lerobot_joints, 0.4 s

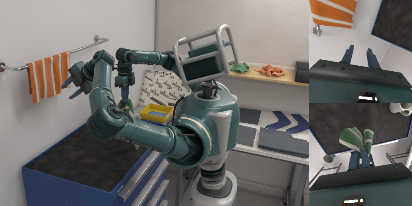R joints 116 28 -89 93 -66 102 69, 430 -93 440, 0 -1 -100, -1 -100 1, 8. L joints 133 49 -95 107 -97 81 149, 517 205 564, 76 0 -65, -65 0 -76, 40. Torso joints 479. Base. Camera -194 1126 973, 34 -86 -37, -93 -37 2
{"right_j1.pos": 116.1, "right_j2.pos": 27.8, "right_j3.pos": -88.8, "right_j4.pos": 93.1, "right_j5.pos": -65.8, "right_j6.pos": 102.1, "right_j7.pos": 68.6, "right_grip.pos": 8, "left_j1.pos": 132.8, "left_j2.pos": 48.8, "left_j3.pos": -95.4, "left_j4.pos": 107.0, "left_j5.pos": -97.3, "left_j6.pos": 81.3, "left_j7.pos": 148.7, "left_grip.pos": 36, "t1.pos": 478.7, "forward.pos": 0.0, "left.pos": 0.0, "turn_left.pos": 0.0}

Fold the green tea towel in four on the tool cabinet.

{"right_j1.pos": 116.1, "right_j2.pos": 27.8, "right_j3.pos": -88.8, "right_j4.pos": 93.1, "right_j5.pos": -65.9, "right_j6.pos": 102.1, "right_j7.pos": 68.6, "right_grip.pos": 5, "left_j1.pos": 132.8, "left_j2.pos": 48.8, "left_j3.pos": -95.4, "left_j4.pos": 107.0, "left_j5.pos": -97.3, "left_j6.pos": 81.3, "left_j7.pos": 148.7, "left_grip.pos": 36, "t1.pos": 478.7, "forward.pos": -0.1, "left.pos": -0.1, "turn_left.pos": 0.0}
